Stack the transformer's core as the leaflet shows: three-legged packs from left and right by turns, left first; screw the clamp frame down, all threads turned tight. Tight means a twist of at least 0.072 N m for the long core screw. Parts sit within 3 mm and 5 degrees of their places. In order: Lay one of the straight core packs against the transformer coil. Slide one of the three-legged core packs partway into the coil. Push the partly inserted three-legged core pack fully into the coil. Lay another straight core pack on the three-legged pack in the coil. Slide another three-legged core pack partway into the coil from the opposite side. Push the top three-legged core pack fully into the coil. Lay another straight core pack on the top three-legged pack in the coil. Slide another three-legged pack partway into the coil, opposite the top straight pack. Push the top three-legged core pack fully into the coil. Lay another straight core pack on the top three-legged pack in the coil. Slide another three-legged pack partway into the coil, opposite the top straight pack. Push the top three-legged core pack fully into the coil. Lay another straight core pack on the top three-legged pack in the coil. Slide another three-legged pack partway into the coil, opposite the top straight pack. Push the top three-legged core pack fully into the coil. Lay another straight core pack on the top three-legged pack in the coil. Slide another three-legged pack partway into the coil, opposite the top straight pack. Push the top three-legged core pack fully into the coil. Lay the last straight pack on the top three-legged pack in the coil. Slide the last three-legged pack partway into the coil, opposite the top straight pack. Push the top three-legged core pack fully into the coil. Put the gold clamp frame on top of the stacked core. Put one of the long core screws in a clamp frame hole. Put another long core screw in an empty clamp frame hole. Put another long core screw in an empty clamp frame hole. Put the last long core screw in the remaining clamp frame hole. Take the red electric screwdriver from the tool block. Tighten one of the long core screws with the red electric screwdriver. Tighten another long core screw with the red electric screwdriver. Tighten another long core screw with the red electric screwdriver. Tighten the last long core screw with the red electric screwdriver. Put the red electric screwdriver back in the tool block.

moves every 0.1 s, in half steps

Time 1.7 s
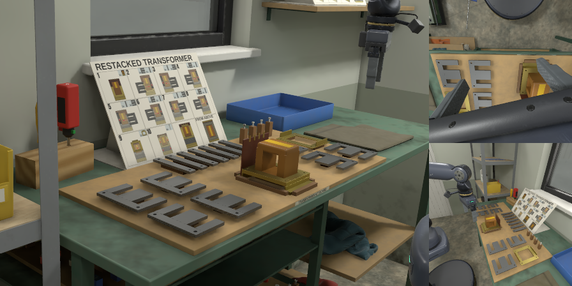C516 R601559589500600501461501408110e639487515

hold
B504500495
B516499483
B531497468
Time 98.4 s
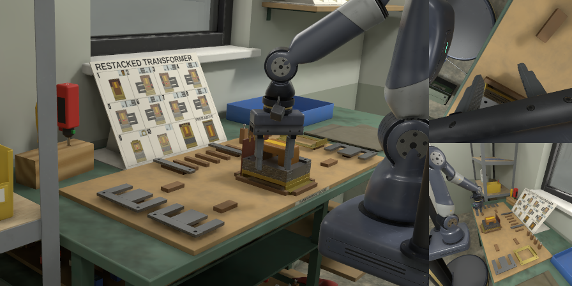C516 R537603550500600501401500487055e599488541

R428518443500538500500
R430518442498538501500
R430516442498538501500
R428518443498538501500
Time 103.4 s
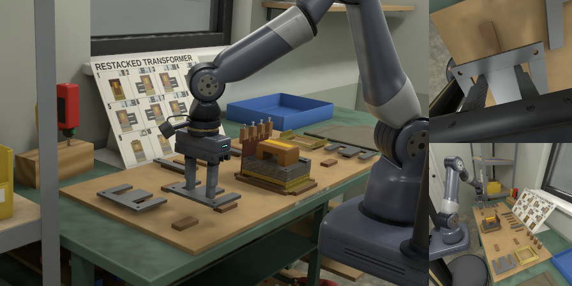C516 R500609526500600499424500565044e566498534

R563476583
R564480582
R567482582
R570484582
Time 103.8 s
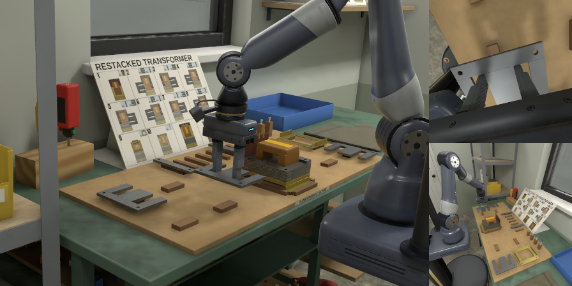C516 R515605544500600499424500565044e580492541

R570490582
R567500585
R557508583
R541514570502498499500
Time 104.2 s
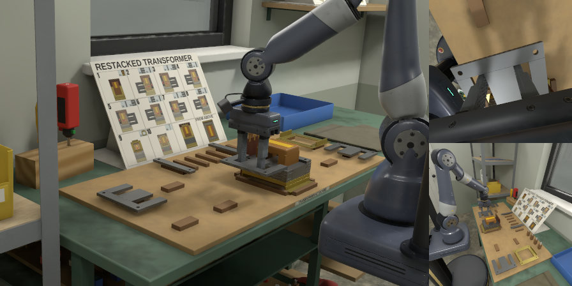C516 R529605562500600499424500565044e589490546

R521516553
R509510529
hold
R501498502
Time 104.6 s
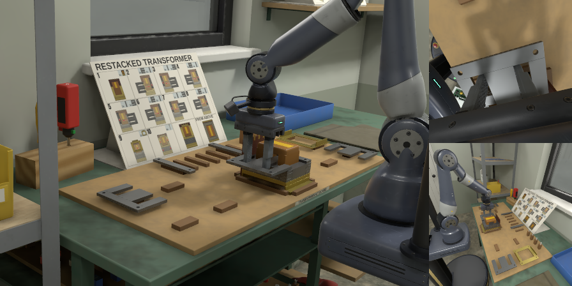C516 R532608569500600500423500564044e588490548

hold
hold
hold
R500498503
R501500507
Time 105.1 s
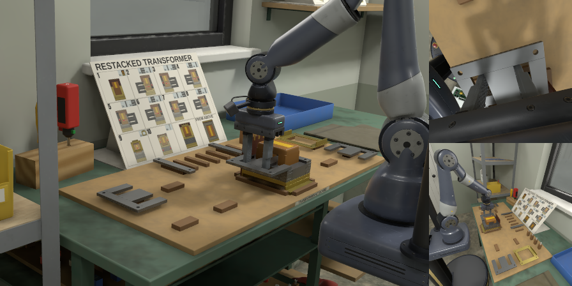C516 R531608569501600500423500564044e588490548

R506500510
R512498514
R518496519
R522496523
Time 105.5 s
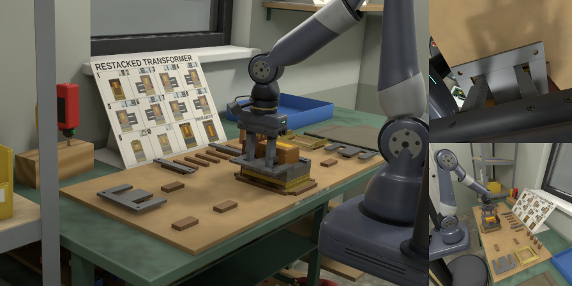C516 R534608573500600500423500564044e588490549

R525498526
R522498526
R517498520501500502500
R513500512
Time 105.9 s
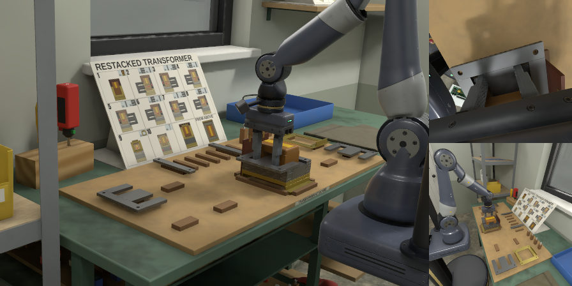C516 R538609578500600500423500564044e590490550

R508500506
R503500503
hold
hold
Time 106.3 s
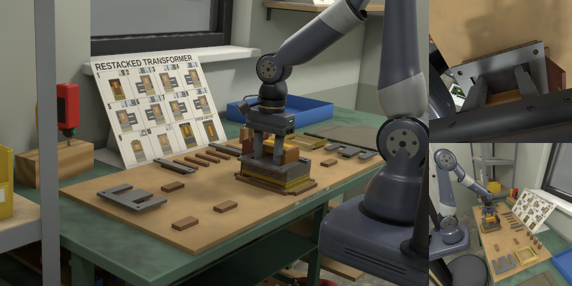C516 R539609578500600500423500564044e590490550

R501500502500500500510
hold
hold
hold
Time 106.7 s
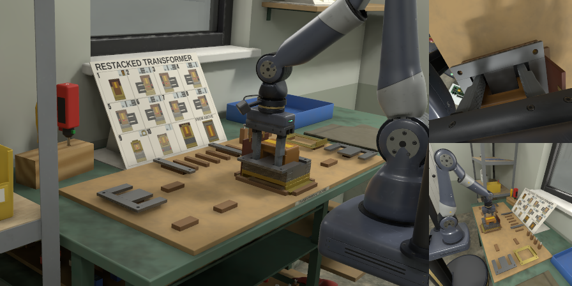C516 R539609578501600500423500564054e590490550

R501498502
R501484502
R499470498
R489474483
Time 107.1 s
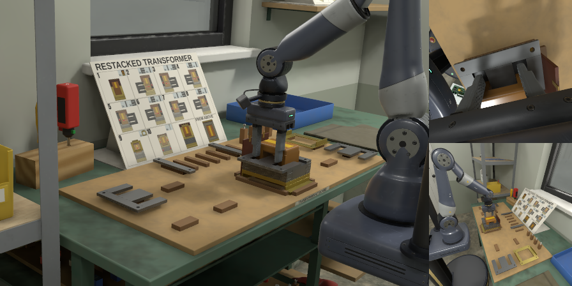C516 R538605578500600500424500564054e593489549

R474486467
R464498457
R464508457
R478526474
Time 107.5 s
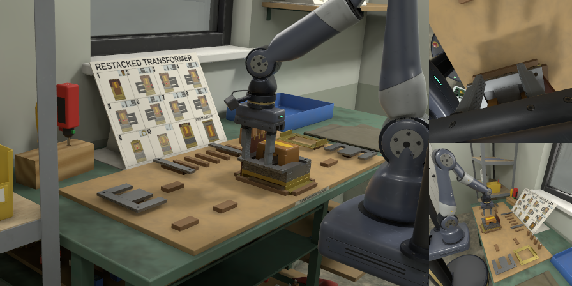C516 R531606569501600500423500564054e590489547

R494544490
R503552500
R505550503
R508530509
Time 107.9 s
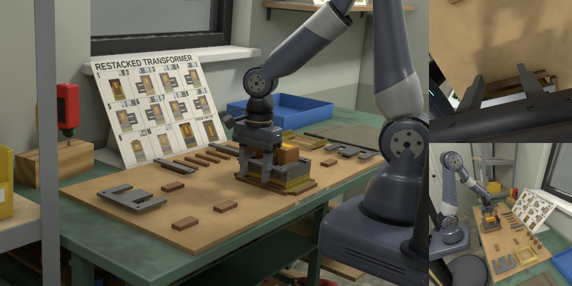C516 R531616569501600500423501564054e581492550

R512510514
R517500520504500499500
R519498523506500498500
R517498520503500497500
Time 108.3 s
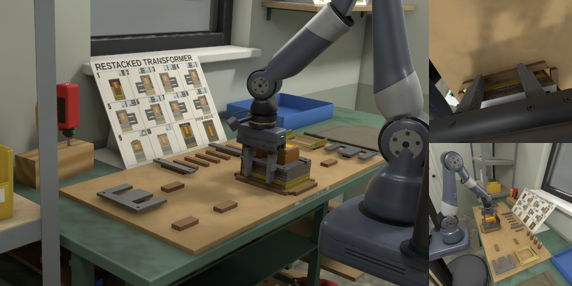C516 R534617573502600502423500564054e582492551

R514498514502500499500
R511498509
R506500508
R504500505
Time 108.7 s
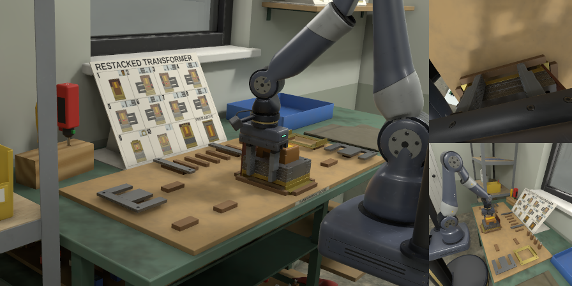C516 R535617575502600503424500565054e582492552

hold
hold
R492488494498494501500
R479476484495488504500
R469474485495478504500
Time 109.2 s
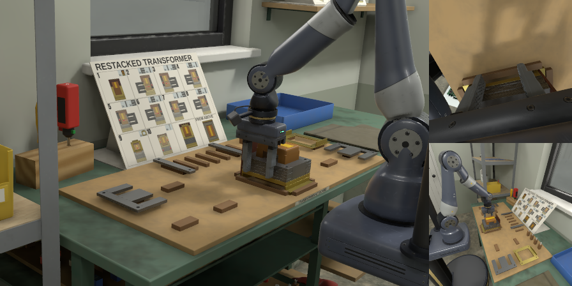C516 R532613573500600501420500559054e584491551

R466482494498468501500
R467492502499464498500
R470500507500464500484
R471502512500464500500
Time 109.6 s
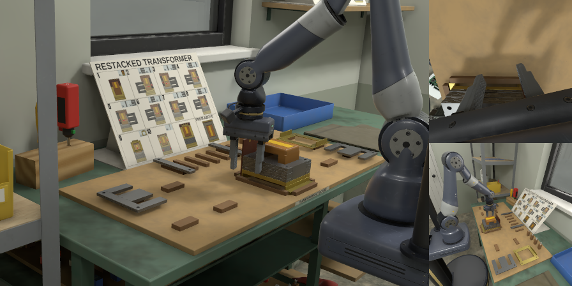C516 R525612573500600500406500535047e580492551

R472500513498464501500
R473496515498464501500
R475492516500464500500
R473490518500464500500
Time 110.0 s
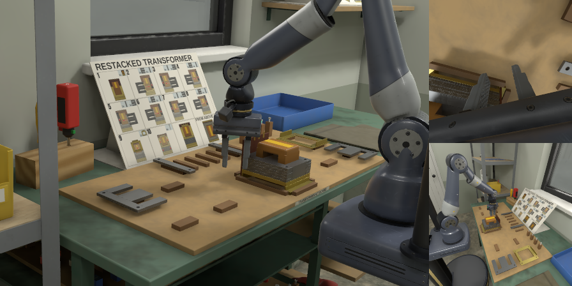C516 R518611577500600500400500508038e576494553

R472492516501464502500
R469496516501464502500
R468500514500464500500
R465504514500464500500
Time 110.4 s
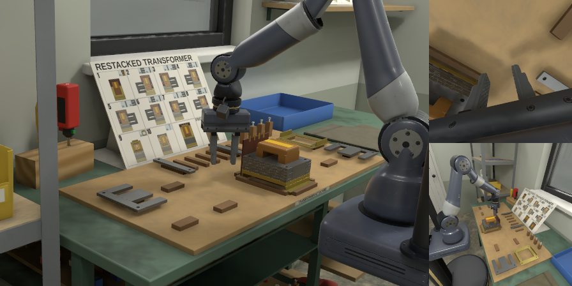C516 R511611580500600500402500480038e571497555

R465506514498464501500
R465508514498464501500
R466508516500464500500
R465506517501464502500
